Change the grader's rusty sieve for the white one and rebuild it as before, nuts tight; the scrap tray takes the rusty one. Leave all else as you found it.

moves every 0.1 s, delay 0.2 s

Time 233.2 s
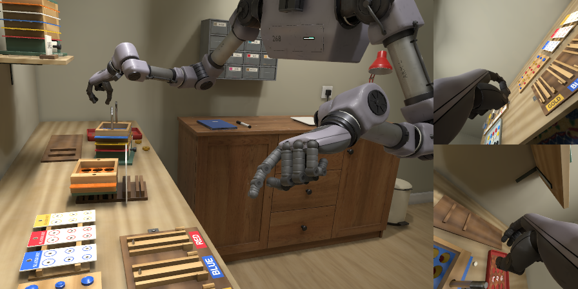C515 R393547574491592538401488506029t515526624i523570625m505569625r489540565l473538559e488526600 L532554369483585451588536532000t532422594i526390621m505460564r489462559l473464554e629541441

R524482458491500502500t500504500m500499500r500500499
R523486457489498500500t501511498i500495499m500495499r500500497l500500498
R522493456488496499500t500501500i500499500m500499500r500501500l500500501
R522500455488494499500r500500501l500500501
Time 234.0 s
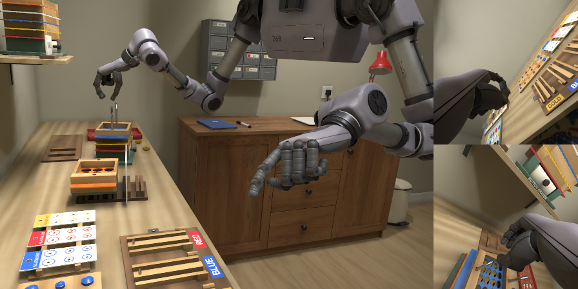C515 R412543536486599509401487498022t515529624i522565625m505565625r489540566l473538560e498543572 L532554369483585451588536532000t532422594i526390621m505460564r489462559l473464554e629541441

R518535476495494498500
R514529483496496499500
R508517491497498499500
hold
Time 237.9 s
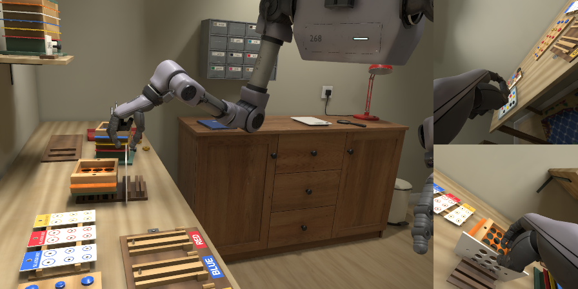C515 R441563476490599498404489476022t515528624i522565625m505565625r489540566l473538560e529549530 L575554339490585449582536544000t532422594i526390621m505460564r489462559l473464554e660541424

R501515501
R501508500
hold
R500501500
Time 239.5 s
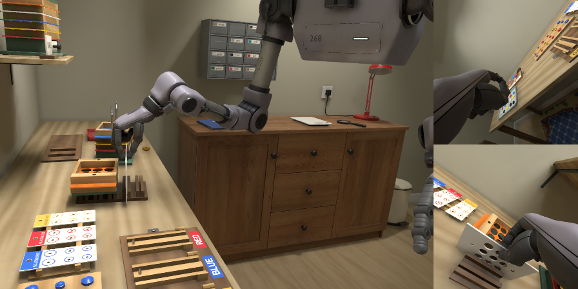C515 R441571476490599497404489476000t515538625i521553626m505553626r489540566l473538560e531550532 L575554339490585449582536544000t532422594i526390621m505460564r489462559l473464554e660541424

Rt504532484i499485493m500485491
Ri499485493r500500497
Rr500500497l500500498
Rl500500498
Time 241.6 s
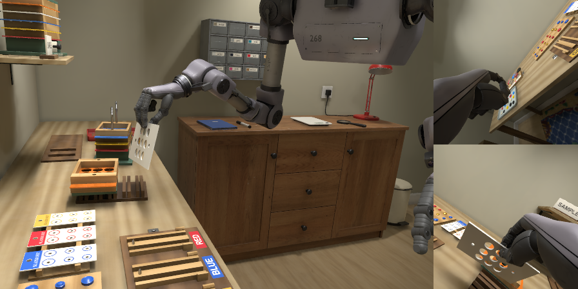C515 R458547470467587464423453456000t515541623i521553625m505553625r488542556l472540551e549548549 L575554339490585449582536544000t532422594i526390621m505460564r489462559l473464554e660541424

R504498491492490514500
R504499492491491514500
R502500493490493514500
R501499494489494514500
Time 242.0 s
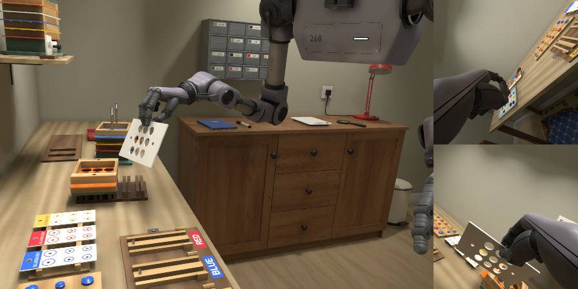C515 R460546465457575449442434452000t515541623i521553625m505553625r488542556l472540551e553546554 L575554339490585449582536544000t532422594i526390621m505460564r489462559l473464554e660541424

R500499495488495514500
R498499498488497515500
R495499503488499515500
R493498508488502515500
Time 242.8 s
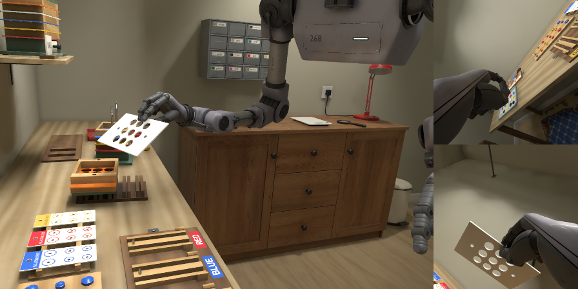C515 R456544467436531430481405476000t515541623i521553625m505553625r488542556l472540551e553545557 L575554339490585449582536544000t532422594i526390621m505460564r489462559l473464554e660541424

R489499522490509513500t506528485i499483492r500501500
R489500524491511513500
R489501525492512513500
R490501527492512512500
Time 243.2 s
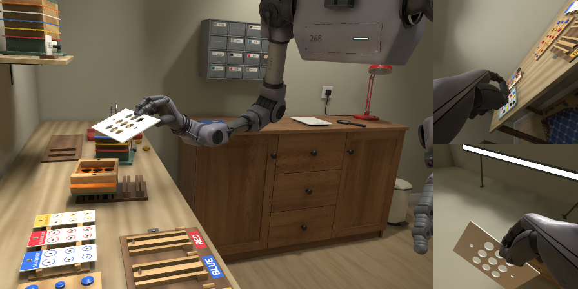C515 R451543478422504438501400492000t516541623i521554625m505552625r488543556l472540551e550545556 L575554339490585449582536544000t532422594i526390621m505460564r489462559l473464554e660541424

R491501529492513512500
R492501529493514512500
R493501528494513511500
R495501526495512509500t504527486i499482491
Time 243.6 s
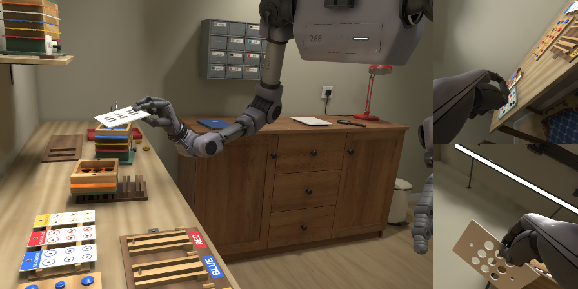C515 R447543489413485453517401500000t516542623i521554625m505552625r488543556l472540551e546546554 L575554339490585449582536544000t532422594i526390621m505460564r489462559l473464554e660541424

R496501522496510508500
R498500513497506505500
hold
hold
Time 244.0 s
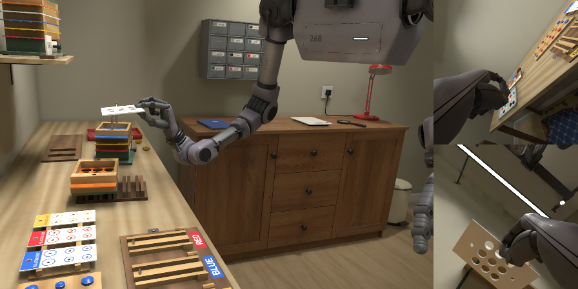C515 R445543501410471468530405503000t516542623i521554625m505552625r488543556l472540551e542546554 L575554339490585449582536544000t532422594i526390621m505460564r489462559l473464554e660541424

hold
B500496498
B499486494
B497471487
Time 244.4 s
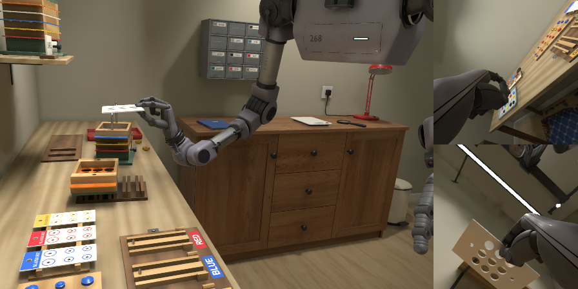C515 R445543501410470469531405503000t516542623i521554625m505552625r488543556l472540551e542546554 L574554339490585449582536544000t532422594i526390621m505460564r489462559l473464554e660541424

B495458481
B494449477
B493443474
B493443474
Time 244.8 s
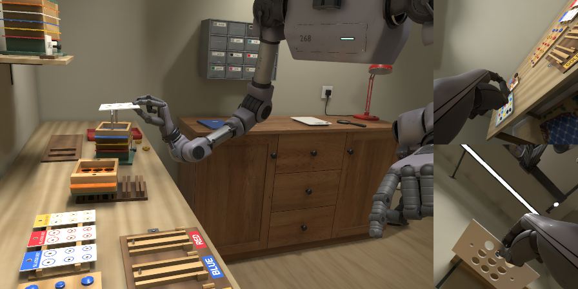C515 R438543518408470473531405502000t516542623i521554625m505552625r488543556l472540551e536546570 L560554351488585450584536540000t532422594i526390621m505460564r489462559l473464554e646541434

Rt503527487i498481491 B493446475
B494455479
B496467484
B498483492
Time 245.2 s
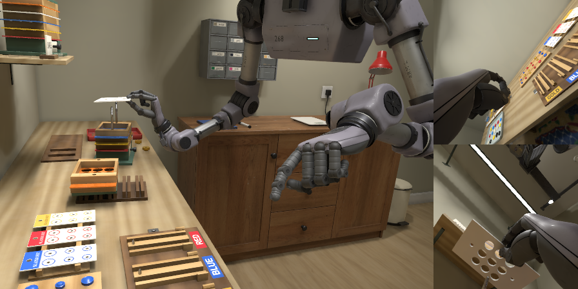C515 R426542550407470480531405499000t516542623i521554625m505552625r488543556l472540551e528546593 L534554374484586451587536534000t532422594i526390621m505460564r489462559l473464554e628541449

hold
hold
hold
hold
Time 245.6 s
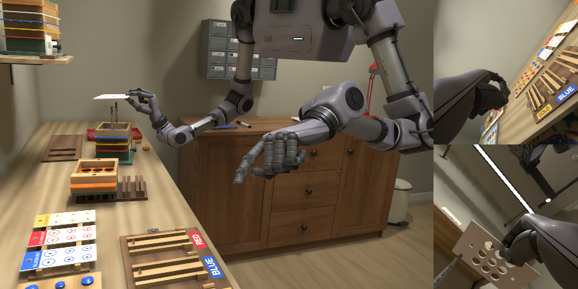C515 R423543559406470482531405499000t515541623i521554625m505552625r488543556l472540551e527546597 L528554380483585451588536532000t532422594i526390621m505460564r489462559l473464554e624541452

hold
hold
hold
R498508501503500501500
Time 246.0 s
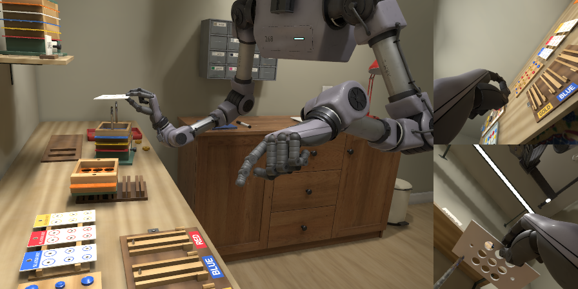C515 R423543559406470482531405499000t515541623i521554625m505552625r488543556l472540551e527546597 L528554380483585451588536532000t532422594i526390621m505460564r489462559l473464554e625541452

R497515502506500502500
R498512501504499502500
hold
hold
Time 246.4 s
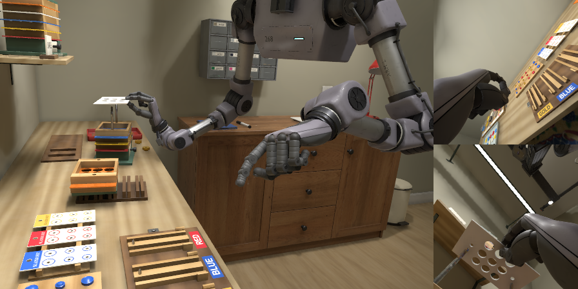C515 R423547559407469480533406494000t515541623i521554625m505552625r488543556l472540551e524546596 L528554380483585451588536532000t532422594i526390621m505460564r489462559l473464554e625541452

hold
hold
R500500501500501501500
R500501501
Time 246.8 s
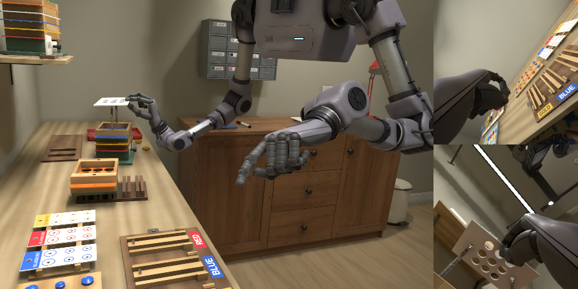C515 R423547559407469480532406494000t515541623i521554625m505552625r488543556l472540551e524546596 L528554380483585451588536532000t532422594i526390621m505460564r489462559l473464554e625541452

R499504500500501501500
R499505499
R500506499
R500505500
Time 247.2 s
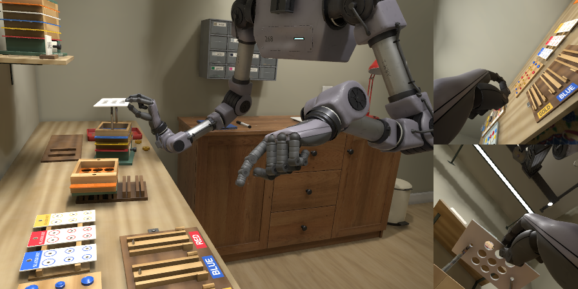C515 R422549559407468481533406493000t515541623i521554625m505552625r488543556l472540551e523547595 L528554380483585451588536532000t532422594i526390621m505460564r489462559l473464554e625541452

hold
R500501500
R500500500
hold
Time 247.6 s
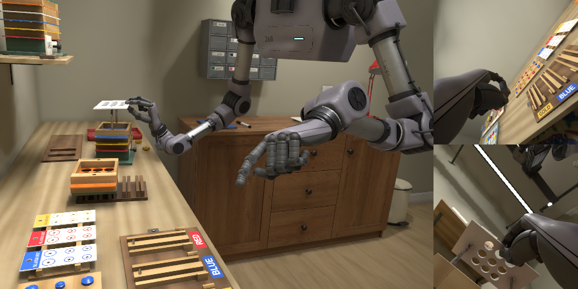C515 R423550559407468481534406493000t515541623i521554625m505552625r488543556l472540551e523547593 L528554380483585451588536532000t532422594i526390621m505460564r489462559l473464554e625541452

hold
hold
R500507500501500497500
R500513500501500494500
R501511500
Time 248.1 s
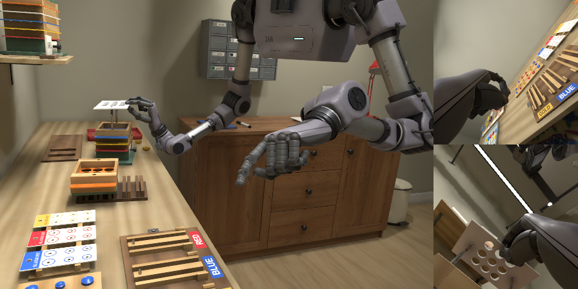C515 R422552559406471481530405493000t515541623i521554625m505552625r488543556l472540551e523547594 L528554380483585451588536532000t532422594i526390621m505460564r489462559l473464554e625541452

R500506500
R499503500500500500500
R500502500
R500502501
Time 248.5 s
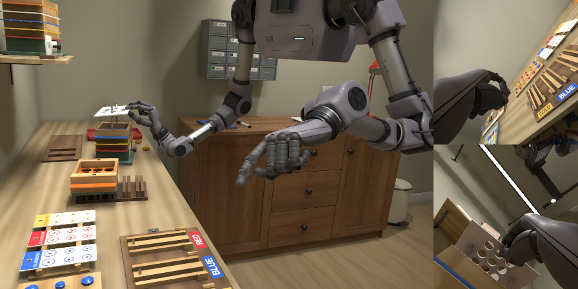C515 R422555559405474481528404493000t515541623i521554625m505552625r488543556l472540551e524548593 L528554380483585451588536532000t532422594i526390621m505460564r489462559l473464554e625541452

hold
R499501501t503526487
R499501500
R499500499
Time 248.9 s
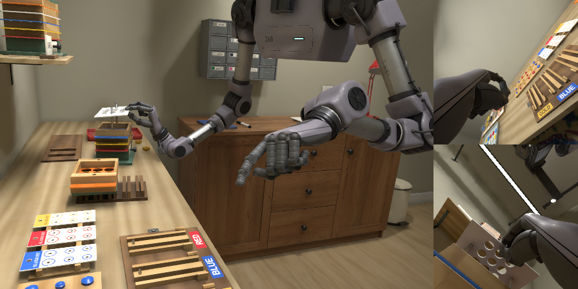C515 R423556559405474481528404493000t515542623i521554625m505553625r488543556l472540551e524548592 L528554380483585451588536532000t532422594i526390621m505460564r489462559l473464554e625541452

R500500499
R501500500
R501501501
hold
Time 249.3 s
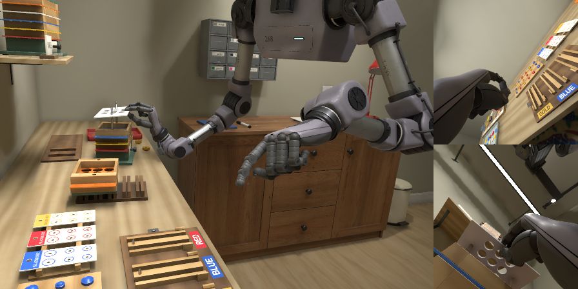C515 R423556559405474481528404493000t515541623i521554625m505552625r488543556l472540551e524548592 L528554380483585451588536532000t532422594i526390621m505460564r489462559l473464554e625541452

R499500500
hold
hold
R500500500
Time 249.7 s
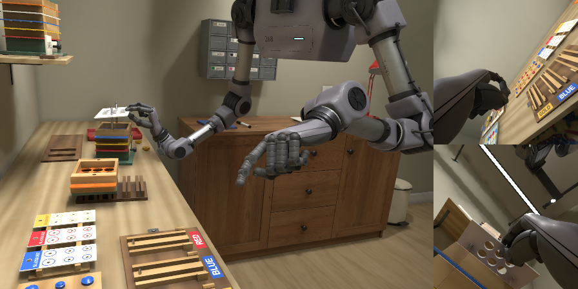C515 R423556559405474481528404493000t515541623i521554625m505552625r488543556l472540551e523548592 L528554380483585451588536532000t532422594i526390621m505460564r489462559l473464554e625541452

hold
hold
R500500499
hold
hold
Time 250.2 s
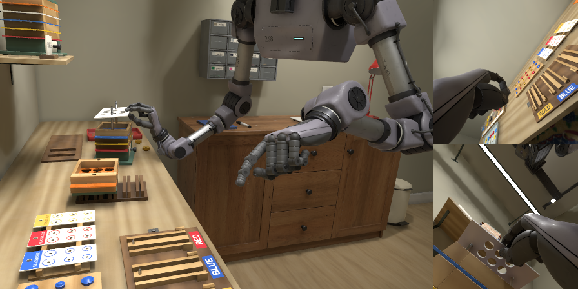C515 R423556559405474481528404493000t515541623i521554625m505552625r488543556l472540551e523548592 L528554380483585451588536532000t532422594i526390621m505460564r489462559l473464554e625541452

R500500500i498480490m500485491
hold
R500503500501500498500
R500508500501500494500
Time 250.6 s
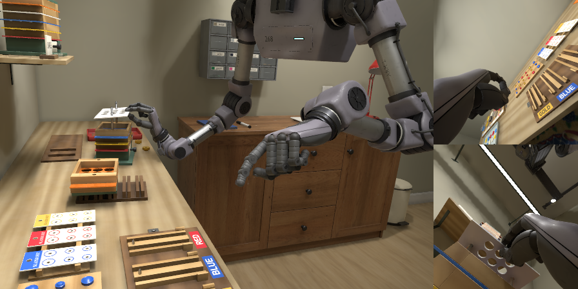C515 R423557559405474481528404493000t515541623i521554625m505552625r488543556l472540551e523548592 L528554380483585451588536532000t532422594i526390621m505460564r489462559l473464554e625541452

R501511500501500492500
R501512500501500492500
R500511500501500494500
R500509500
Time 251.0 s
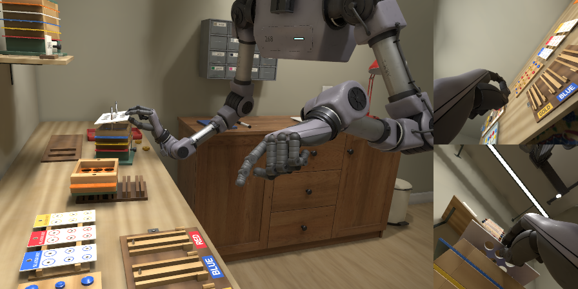C515 R423561559403484481518402491000t515541623i521554625m505552625r488543556l472540551e527548593 L528554380483585451588536532000t532422594i526390621m505460564r489462559l473464554e625541452

R500505500t501513495i499490496m500492496
R500500500t500499500i500499500m500499500
Ri500501500m500501500
hold
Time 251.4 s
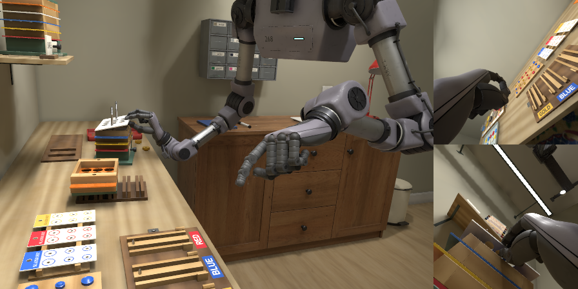C515 R423564559403487481515402491000t515540623i521555625m505553625r488543556l472540551e527548592 L528554380483585451588536532000t532422594i526390621m505460564r489462559l473464554e625541452

R503499501t500501499i500501499m500501499
R508499502t500500499i500501500m500501500
R511501503t500497500i500504500m500504500
R509502502t500497500
